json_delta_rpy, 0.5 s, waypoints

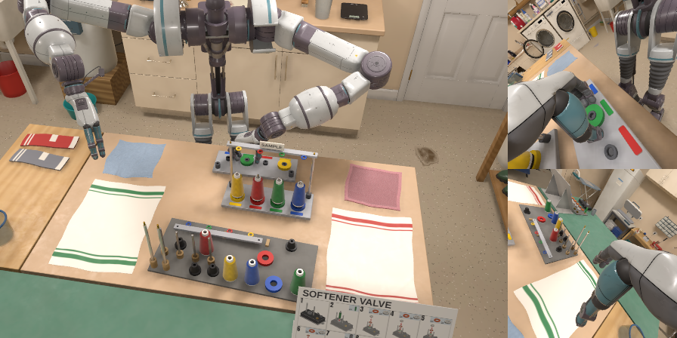R 522 -447 337, 0 0 -100, 96 26 0, 119, tips 21 -14 152, 30 130 154, 6 130 155. L 341 92 38, 0 2 -100, 44 90 1, 62, tips 21 -15 154, 34 -97 155, 9 -99 154. Base. Camera 1786 -71 1372, -71 9 -69, 12 99 1

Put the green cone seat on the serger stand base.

{"right": {"position": {"x": 0.1, "y": -0.1, "z": 0.0}, "thumb": {"thumb_x": -0.1, "thumb_y": 0.0, "thumb_z": 0.0}}, "left": {"position": {"x": 0.2, "y": 0.0, "z": 4.0}, "rotation": {"roll": 0.2, "pitch": -0.1, "yaw": 0.0}, "grip": 0.62, "thumb": {"thumb_x": 0.1, "thumb_y": 2.7, "thumb_z": 0.0}, "index": {"index_x": 0.0, "index_y": -7.9, "index_z": 0.0}, "middle": {"middle_x": 1.0, "middle_y": -8.5, "middle_z": 0.5}}, "base": {"forward": -0.2, "left": 0.1, "turn_left": 0.0}}
